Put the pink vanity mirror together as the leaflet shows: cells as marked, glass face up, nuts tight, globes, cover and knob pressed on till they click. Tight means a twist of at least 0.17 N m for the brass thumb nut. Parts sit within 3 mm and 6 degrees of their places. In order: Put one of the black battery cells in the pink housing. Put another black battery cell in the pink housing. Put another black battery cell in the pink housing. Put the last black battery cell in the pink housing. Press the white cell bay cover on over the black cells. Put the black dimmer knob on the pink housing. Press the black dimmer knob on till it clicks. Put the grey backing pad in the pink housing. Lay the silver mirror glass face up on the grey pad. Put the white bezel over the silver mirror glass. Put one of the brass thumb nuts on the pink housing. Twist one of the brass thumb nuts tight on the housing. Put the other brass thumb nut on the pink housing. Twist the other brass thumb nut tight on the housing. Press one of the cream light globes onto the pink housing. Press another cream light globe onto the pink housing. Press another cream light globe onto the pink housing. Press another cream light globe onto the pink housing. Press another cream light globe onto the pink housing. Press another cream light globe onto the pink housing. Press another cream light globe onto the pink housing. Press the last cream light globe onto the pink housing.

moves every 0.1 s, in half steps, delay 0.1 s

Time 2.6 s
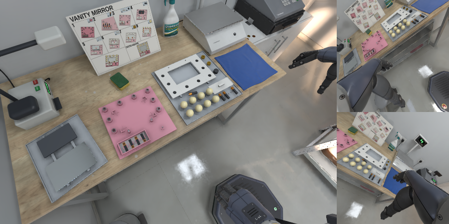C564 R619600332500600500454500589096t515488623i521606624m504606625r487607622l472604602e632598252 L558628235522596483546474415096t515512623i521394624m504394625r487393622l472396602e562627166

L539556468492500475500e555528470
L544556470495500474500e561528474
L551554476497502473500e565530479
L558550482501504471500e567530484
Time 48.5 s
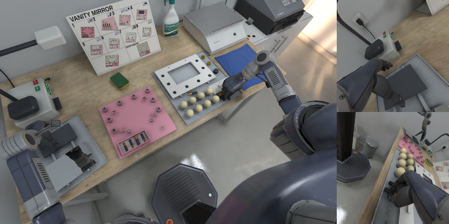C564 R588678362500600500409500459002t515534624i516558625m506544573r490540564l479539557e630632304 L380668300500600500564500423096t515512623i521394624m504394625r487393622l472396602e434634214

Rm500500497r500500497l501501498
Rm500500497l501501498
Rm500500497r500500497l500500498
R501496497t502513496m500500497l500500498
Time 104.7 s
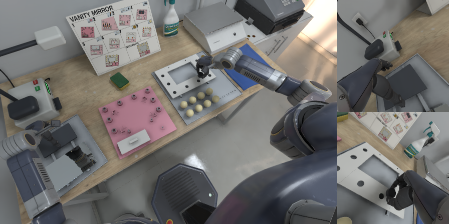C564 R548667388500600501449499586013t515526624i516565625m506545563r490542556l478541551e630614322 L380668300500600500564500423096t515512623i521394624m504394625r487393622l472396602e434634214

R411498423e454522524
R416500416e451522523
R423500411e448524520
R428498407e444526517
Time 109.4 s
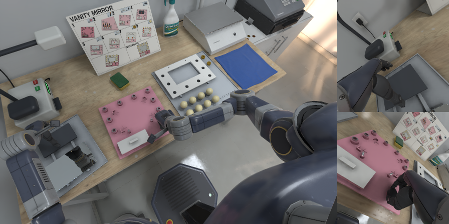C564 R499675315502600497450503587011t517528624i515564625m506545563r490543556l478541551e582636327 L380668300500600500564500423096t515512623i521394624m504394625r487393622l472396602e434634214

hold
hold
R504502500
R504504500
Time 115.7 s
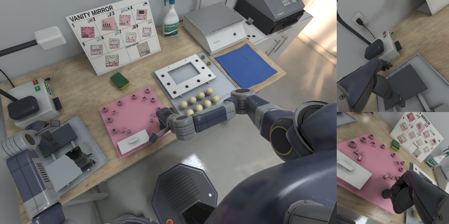C564 R500669316500600501450499587000t522544580i517550625m506544575r490540566l478539560e582635328 L380668300500600500564500423096t515512623i521394624m504394625r487393622l472396602e434634214

hold
hold
hold
Rt499500502i500503501
Rt499498518i499517504m500501511r500499505l500499501
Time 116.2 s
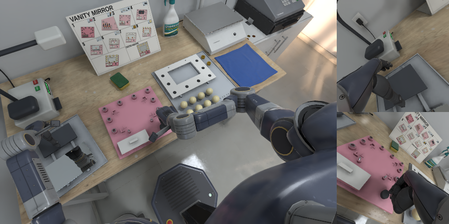C564 R500667315500600501450499587000t522544580i517548625m506544575r490540566l478539560e581634329 L380668300500600500564500423096t515512623i521394624m504394625r487393622l472396602e434634214

Rt496481538i500535504m499509531r500501525l501497514
Rt495458540i502545500m498538546r498527550l499510538
Rt495449523i505539496m498559536r498555548l494543545
Rt498464505i502524495m499550516r498562525l493563526
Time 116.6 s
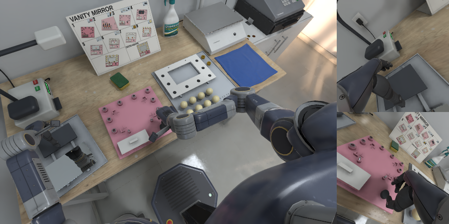C564 R500667315500600501450499587048t517515624i518590628m504567618r488553609l477541591e581634329 L380668300500600500564500423096t515512623i521394624m504394625r487393622l472396602e434634214

Rt499482497i502510497m500524501r500533505l497547504
Rm500508499r500516498l500524494
Rt500497499r500507498l500510495
hold
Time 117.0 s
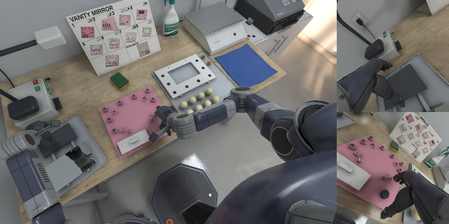C564 R500667316500600501450499587096t515488623i521605624m504605625r487603623l473600604e581634329 L380668300500600500564500423096t515512623i521394624m504394625r487393622l472396602e434634214

Rm500501500
hold
Li501500500r500511501l500502501
Li502500500m501500500r500542494l502524507
Li502500500m502500500r502563467l506554496
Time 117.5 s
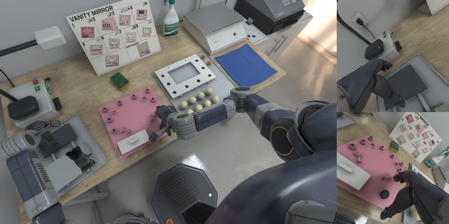C564 R500667316500600501450499587096t515488623i521606624m504606625r487607621l472604602e581634329 L380668300500600500564500423096t515512623i521394624m504394625r488396622l472396603e434634214

Lr503549448l507560468
Ll504536455
Ll501509466
Ll500499488
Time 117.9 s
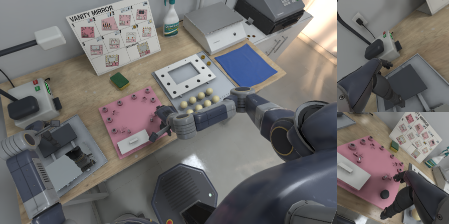C564 R500667315500600501450499587096t515488623i521606624m504606625r487607621l472604602e581634329 L380668300500600500564500423096t515512623i523394624m506394625r490461574l479462576e434634214

Lr500499495l501500495
R507498506t500510501i500491501m500494500r500493500l500496502 L503496497l501500497
R517496525m500488500r500487500l500492505 L505494487l500499497
R531492548499500503500t500508501i500493501m500488500r500488500 L507494482500498500500
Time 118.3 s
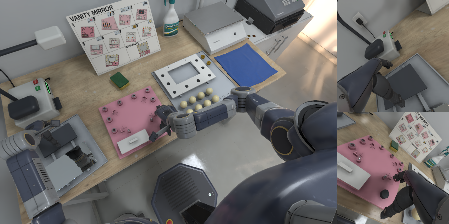C564 R501667316500600501450499587096t515490624i521603625m504605625r487605621l472603603e581634329 L380668300500600500564500423096t515512623i523394624m506394625r490460567l479462561e434634213

R547488574t500506500i500494500m500495500r500494500e583478510
R558486590t500503500i500498500m500501500r500498500l501497502e596468507 L505496496
R564484599498500501500t500509501i500496500m500499500e599466497
R562484600499498503500t500502500i500499500m500499500l500499500e593466489 L502498499
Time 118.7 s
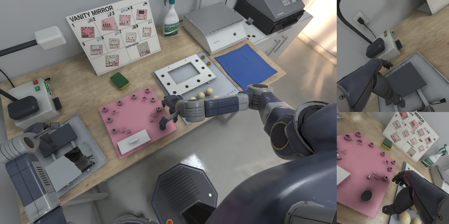C564 R510665331499600500450499587078t515501624i521593625m504595625r487593621l472596607e598629331 L380667298500600500565500424096t515512623i523394624m506394625r490460566l479461560e435635212

R562484600t500507500i500496500m500497500l499500500e583466486
R562486600499500503500t500497500i501500500l500501500e570466485
R562486600
R562484600i500501500
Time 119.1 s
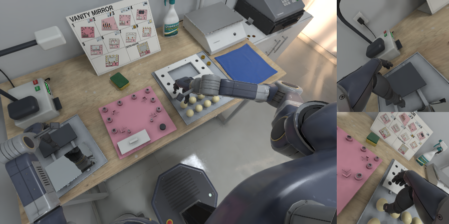C564 R523661354498600499449500586071t515506625i521591625m504592625r487593621l472592608e617622328 L380667298501600500565500424096t515512623i523394624m506394625r490460566l479461560e435635212

R562484600499500503500
R556496591e527474493
R545522570
R530544544
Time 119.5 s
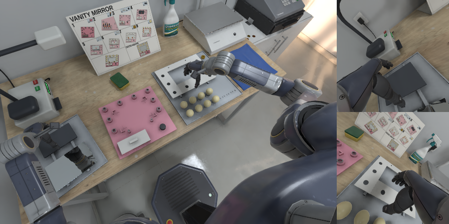C564 R537659375496600498449500586075t515502625i521592625m504592625r487593621l473593608e626616325 L380667298500600500565500424096t515512623i523394624m506394625r490460566l479461560e435635212

R514546518
R503534503
R501516497
hold
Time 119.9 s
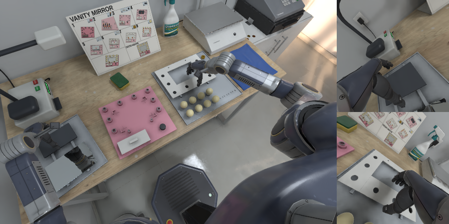C564 R540668382496600498449500586075t515502625i521592625m504592625r487593621l473593608e626619322 L380667298500600500565500424096t515512623i523394624m506394625r490460566l479461560e435635212

R501498497500498500500
hold
hold
hold
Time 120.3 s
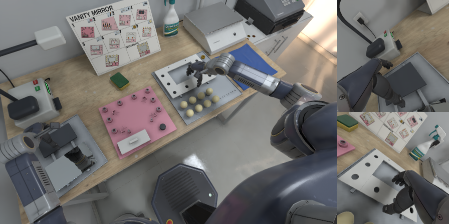C564 R540669381496600498448500586075t515502625i521592625m504592625r487593621l473593608e626619322 L380667298500600500565500424096t515512623i523394624m506394625r490460566l479461560e435635212

hold
hold
L499498498
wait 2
L502520499
L502538499501500502500
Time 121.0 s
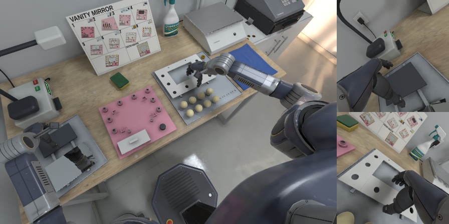C564 R540669381496600498448500586075t515502625i521592625m504592625r487593621l473593608e626619322 L380667298501600500565500424096t515512623i523394624m506394625r490460566l479461560e435635212

L502538499
L501528497
L504514498
L501504497
